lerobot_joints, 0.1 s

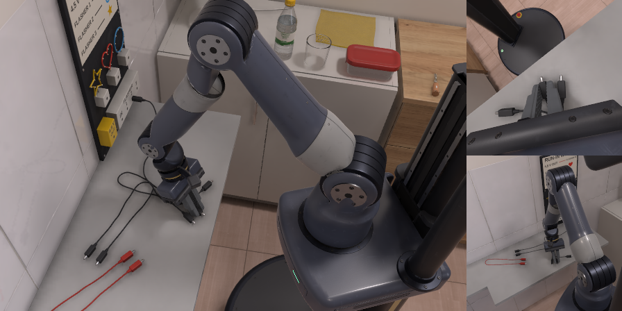R joints 33 52 98 4 53 -169, 337 -163 15, -31 26 -92, 72 69 -4, 12. Torso joints 545. Base. Camera 458 490 990, -20 -62 -76, -97 25 4
{"j1.pos": 32.6, "j2.pos": 52.2, "j3.pos": 98.2, "j4.pos": 3.8, "j5.pos": 53.1, "j6.pos": -169.0, "grip.pos": 11, "t1.pos": 545.2, "forward.pos": 0.0, "left.pos": 0.0, "turn_left.pos": 0.0}

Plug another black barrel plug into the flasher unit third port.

{"j1.pos": 32.5, "j2.pos": 52.3, "j3.pos": 98.2, "j4.pos": 3.5, "j5.pos": 52.8, "j6.pos": -168.6, "grip.pos": 0, "t1.pos": 545.0, "forward.pos": 0.0, "left.pos": -0.1, "turn_left.pos": 0.0}
